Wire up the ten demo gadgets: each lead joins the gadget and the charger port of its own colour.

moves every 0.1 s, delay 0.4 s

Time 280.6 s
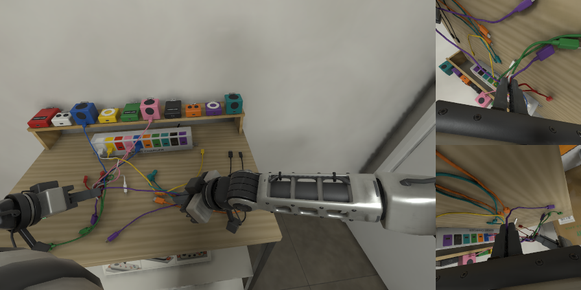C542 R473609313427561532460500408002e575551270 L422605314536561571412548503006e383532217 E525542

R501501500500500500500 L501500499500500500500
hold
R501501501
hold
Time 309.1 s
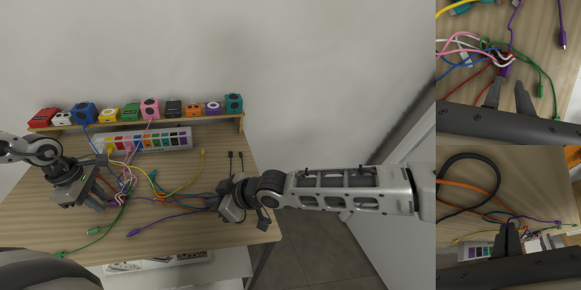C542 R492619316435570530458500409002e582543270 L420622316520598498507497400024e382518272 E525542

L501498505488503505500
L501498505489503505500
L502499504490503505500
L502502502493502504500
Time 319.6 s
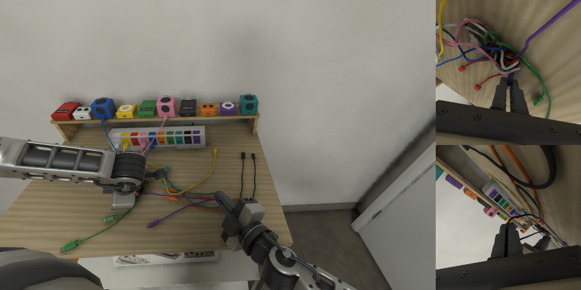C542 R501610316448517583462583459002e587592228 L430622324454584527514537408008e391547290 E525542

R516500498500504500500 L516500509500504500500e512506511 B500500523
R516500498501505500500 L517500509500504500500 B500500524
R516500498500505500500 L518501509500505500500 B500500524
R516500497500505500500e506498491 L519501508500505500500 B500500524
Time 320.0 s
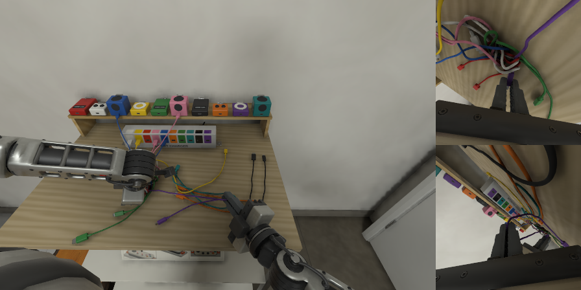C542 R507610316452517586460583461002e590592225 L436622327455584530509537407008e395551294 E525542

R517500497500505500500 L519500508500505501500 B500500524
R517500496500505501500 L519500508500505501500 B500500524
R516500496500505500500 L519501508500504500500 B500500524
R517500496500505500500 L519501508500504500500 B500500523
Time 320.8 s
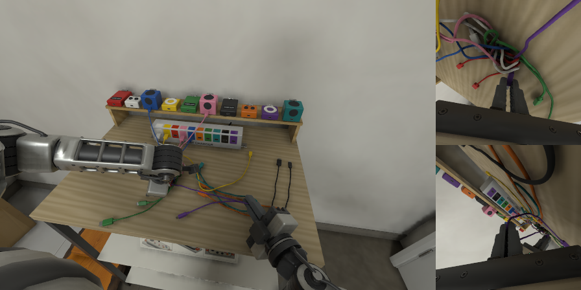C542 R521610314465517592455583468002e594592216 L453622334460585535496537407008e406558302 E525542

R514500495500504500500 L518500505500504500500 B500500518
R513500495500504500500 L517500504500504500500 B500500517
R513501495500504500500 L516501504500504501500 B500500515
R512500496500503500500e505497494 L515501504501504500500 B500500514
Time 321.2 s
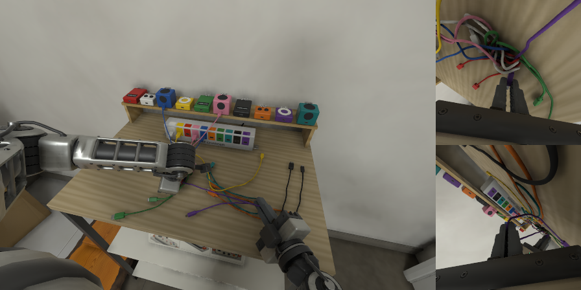C542 R528610312472517594453583471002e596592211 L461622337462585538489537408008e412560305 E525542

R511500496500503500500e505497495 L514500504501503500500 B500500512
R509500496500503500500e504498495 L512500503500502500500 B500500511
R508500496500503500500 L511500502500502500500 B500500508
R507500497 L509501502500502500500 B500500506
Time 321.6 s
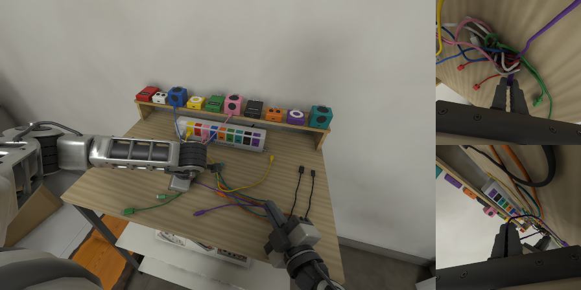C542 R534611310477517596451583474002e597591207 L468622339464584540483536408008e418562308 E525542

R506500497500501500500 L508501502500502500500 B500500505
R505500498500501500500 L506500501
R504500499 L505500501500501500500
R503500499500501500500 L504501501500501500500
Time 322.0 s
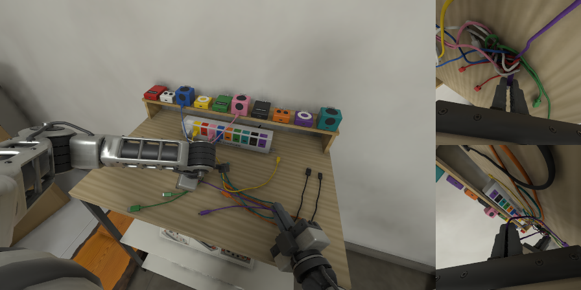C542 R537610308481517597450583476002e599590205 L473622340466584542480537409008e422563309 E525542

L503501501
R501500499
hold
hold
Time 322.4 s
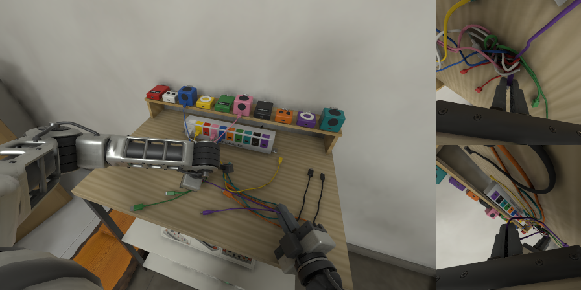C542 R539610307483517597450583476002e599590203 L476622340467584542478537410008e423564310 E525542

R499502501494500504500 L500501500496500496500
R499504503489501507500 L500501501492501492500
R498505503487501508500 L500502501491501491500
R497505503486500508500 L500502501491501491500
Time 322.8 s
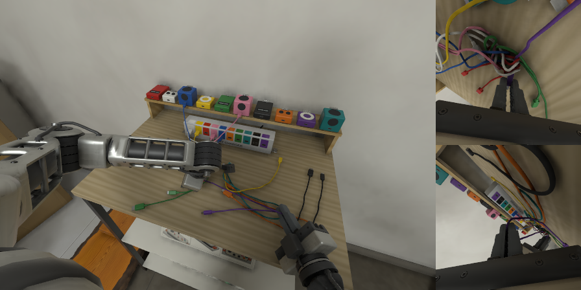C542 R540610307483517597450583477002e599590203 L477622340467585542478537410008e424564310 E525542

R498505502486500508500 L499502501490501491500
R498505502486500508500 L500501501490501491500
R498505502486500508500 L500501500490500491500
R498505502487500508500 L500502499490500492500
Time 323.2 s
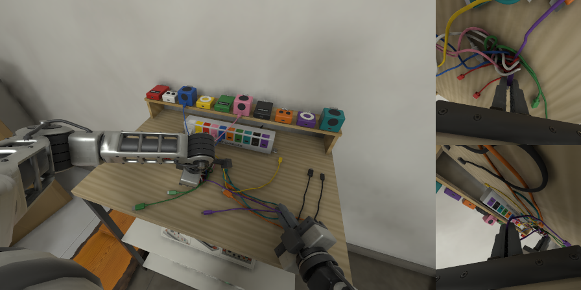C542 R539612308482530594441573465002e602587208 L477623341477591533481529406008e418561309 E525542

R498505503487501508500 L500502500489500492500
R498505503486501508500 L500502500489500492500
R498504503486500508500 L500501499489499491500
R497505502486500509500e506486517 L500501499490499492500
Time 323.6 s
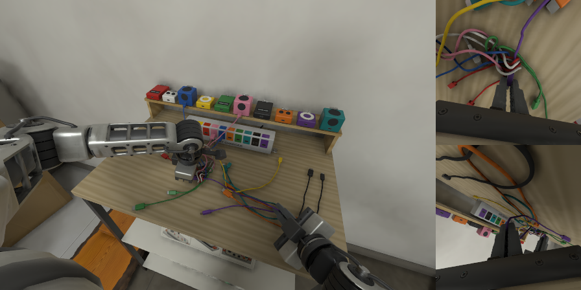C542 R538614309477546586434557451002e605583215 L476623341490598519483517403008e414559307 E525542

R497505502486500509500 L500501500494500495500
R498505503487501508500
R498505502487501508500
R497505502486500508500
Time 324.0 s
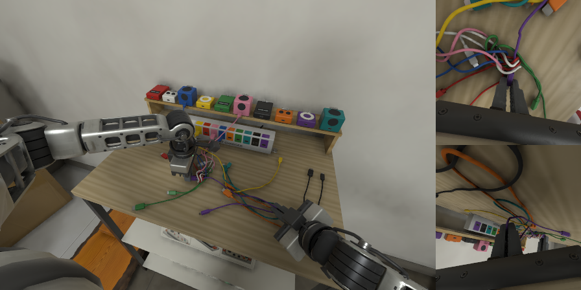C542 R537616310471560575427538442002e607578222 L477624341503600503485503401008e412558306 E525542

R498505502486500508500
R498504502487500508500
R498502501492500505500
hold
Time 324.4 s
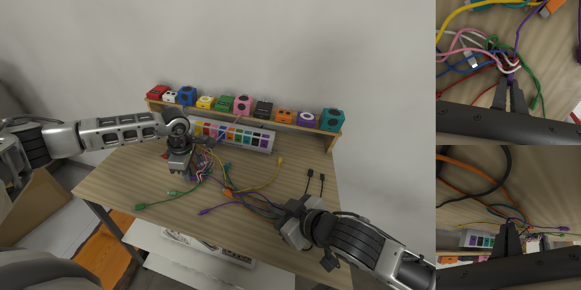C542 R536618311464569562423516438002e608573228 L477624341506600499485500401008e411558306 E525542

hold
hold
hold
R501500500500500500528 L500500500500500500510
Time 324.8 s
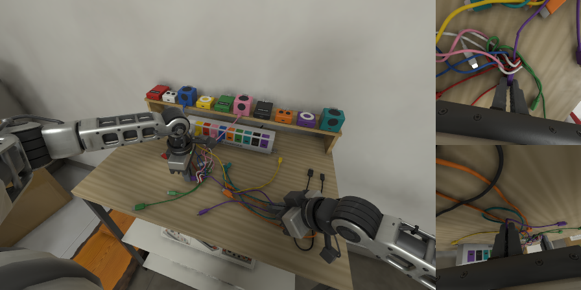C542 R535620312458574551423500436002e608571231 L477624341505600499485500401008e411558306 E525542

L500500500500500500505
R500500500
hold
L500500500499500497500
L500500500499500493500
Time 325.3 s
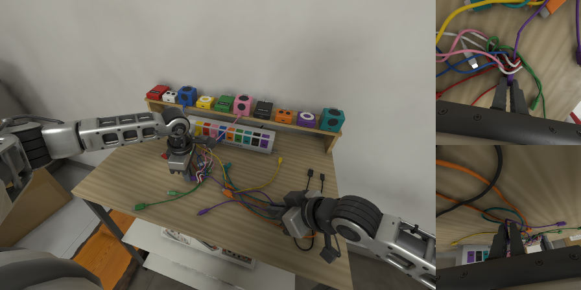C542 R536620312458574551423500436031e608571231 L477624341505600500485500401013e411558306 E525542

R497495499500502500500 L500500500498500489500
R493487496501506501500 L501500500498500488500
R483482497502509501500 L500500500498500488500
R470481500502511501500 L500500499498500488500
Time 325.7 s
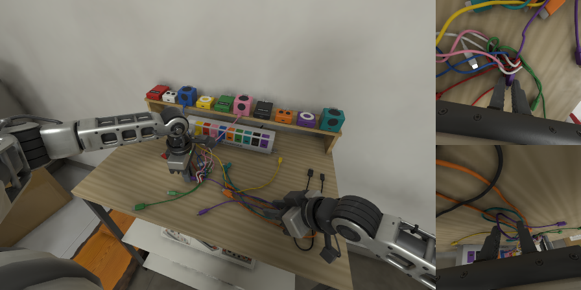C542 R536620312458574552423500436030e608571231 L477624341510599499485500401013e410558305 E525542

R458484504502512501500 L500501500498500488500
R454490508502511501500e461520527 L500501500498500488500
R454495510501509501500e458516528 L501500500498500487500
R454499512501508500500e455514526 L501500500498500488500
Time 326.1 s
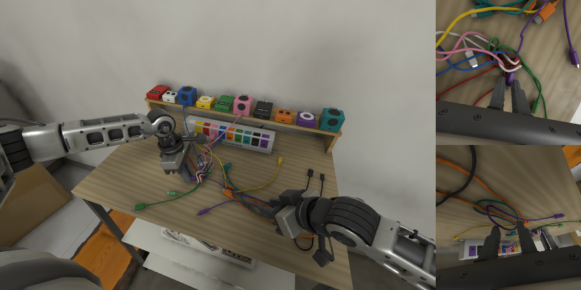C542 R528613311463573558416500446030e604575233 L477624340528596496485500401013e404557301 E525542

R456501513501506500500e456511522 L501500500498500488500
R461502512501504501500e461507518 L501500500498500488500
R470503510500503501500 L501500499498500488500
R480502507500502500500 L501501499498500488500
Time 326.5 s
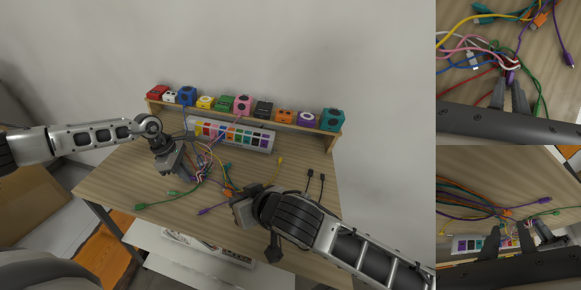C542 R508610315471571564409500459030e586583245 L477624340545589493485500401013e401556298 E525542

R489501504 L501501500499500490500
R496501502
hold
R500500500
